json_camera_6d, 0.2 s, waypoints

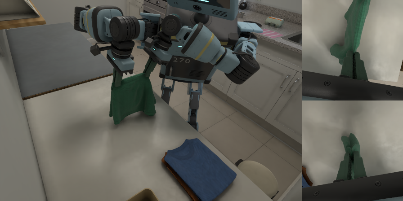R -130 -70 684, -24 71 66, -55 -66 51, 7. L -18 -114 745, -44 74 50, -55 -67 51, 4. Base. Camera 626, 6 -76 -65
{"right": {"position": [-0.130, -0.070, 0.684], "rotation": [-0.800, 0.239, -0.551, -0.548, -0.664, 0.509], "gripper": 0.007}, "left": {"position": [-0.018, -0.114, 0.745], "rotation": [-0.711, 0.050, -0.702, -0.547, -0.665, 0.508], "gripper": 0.004}, "base": [0.000, 0.000, 0.000]}

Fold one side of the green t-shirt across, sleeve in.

{"right": {"position": [-0.119, -0.087, 0.671], "rotation": [-0.797, 0.238, -0.555, -0.544, -0.682, 0.488], "gripper": 0.006}, "left": {"position": [-0.008, -0.131, 0.733], "rotation": [-0.705, 0.057, -0.707, -0.543, -0.685, 0.486], "gripper": 0.004}, "base": [0.000, 0.000, 0.000]}
